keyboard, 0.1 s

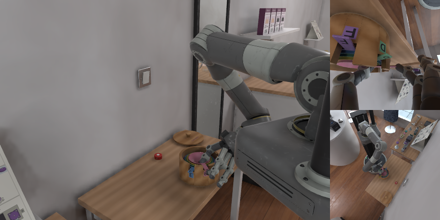R 162 585 908, -74 65 -17, 21 -2 -98, 57, tips 0 -41 176, 30 95 176, 0 39 178, -30 106 172. Base. Camera 678, -1 35 94, 100 2 0

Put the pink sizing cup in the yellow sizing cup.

> z4 thumb 0 -2 0 middle 0 2 0
